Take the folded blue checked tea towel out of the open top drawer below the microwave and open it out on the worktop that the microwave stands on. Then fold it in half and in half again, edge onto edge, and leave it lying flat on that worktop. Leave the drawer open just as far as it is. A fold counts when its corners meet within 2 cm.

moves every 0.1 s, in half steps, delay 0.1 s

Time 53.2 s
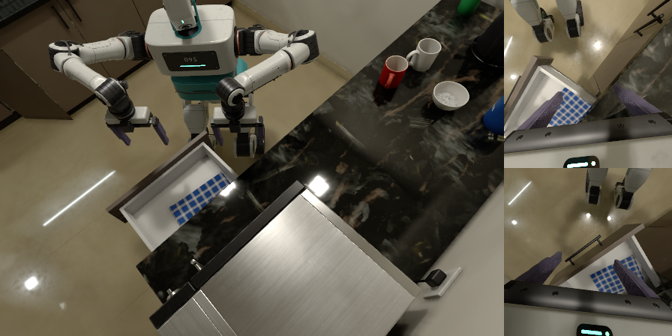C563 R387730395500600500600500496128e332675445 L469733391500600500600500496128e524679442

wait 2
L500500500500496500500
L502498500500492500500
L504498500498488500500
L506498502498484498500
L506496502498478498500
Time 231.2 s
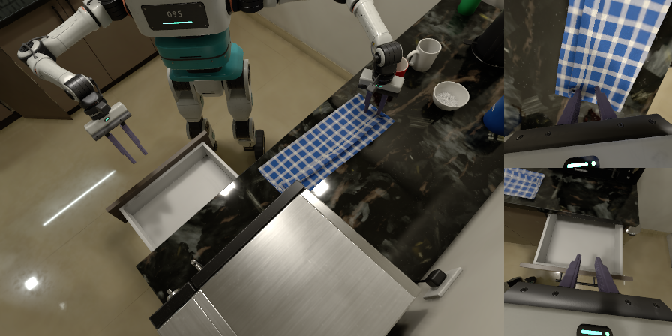C563 R388718373537584460426500432034e307675448 L590746426506600496412507546043e561671499

L510502494496498492512
L510500496494500490500
L510500496494500490513
L514500495
L514504495500500500514
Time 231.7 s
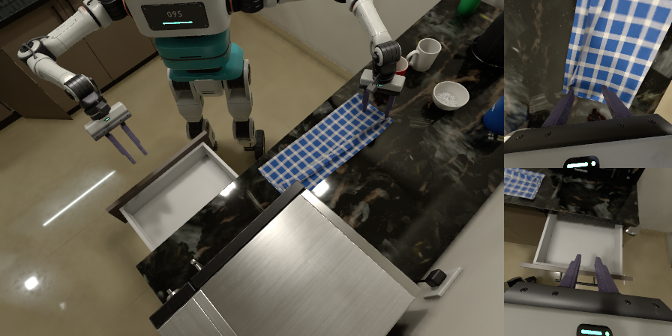C563 R388718373537584460426500432034e307675448 L592745424512599493412514546069e561671500

L514508493504500506500
L514512495507500512513
L516510495507500512500
L514508495506500508512
L514506493
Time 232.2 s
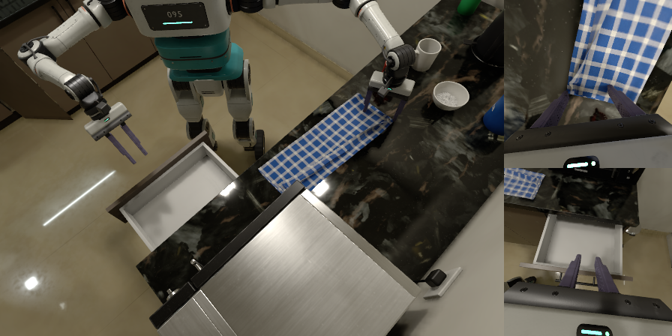C563 R388718373537584460426500432034e307675448 L596747422502600499411502546108e561670490

L514504493500500500500
L516502493
L514502493
L508496496
L502488498
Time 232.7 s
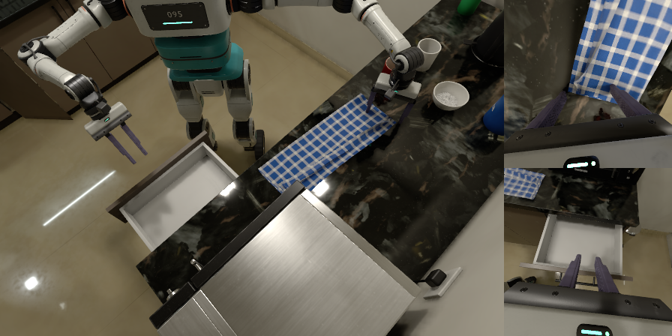C563 R388718373537584460426500432034e307675448 L599747421501600499411502547108e561670486

L490476496
L480464491500500500500
L472456489
L470458489
L482474493
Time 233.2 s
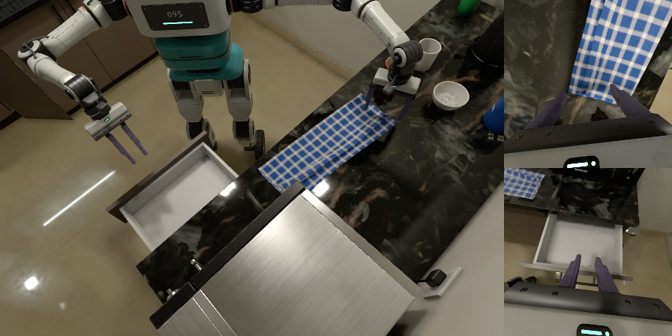C563 R388718373537584460426500432034e307675448 L595738419502600499411502546108e561670487

hold
hold
hold
L498506510500510500475
L495512520498520498460
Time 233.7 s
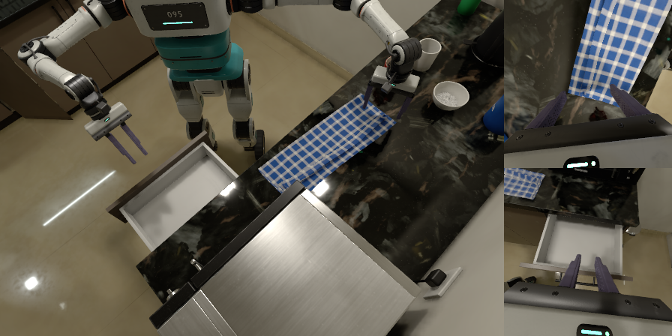C563 R388718373537584460427500432034e307675448 L593736418502600499412502547108e561669488

L497516524498524498460
L497514524498524498460
L497514524498524498460
L497514522498524498460
L497518520498522498460
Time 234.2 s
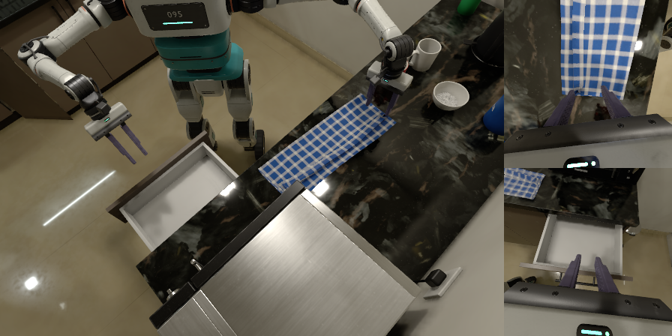C563 R388718373537584460426500432034e307675448 L592740426504600496427506568043e561671498

L497522514498516498471e497510518
L500526510500508500500
L500526502500504500510
L500520502
L500510500500500500520
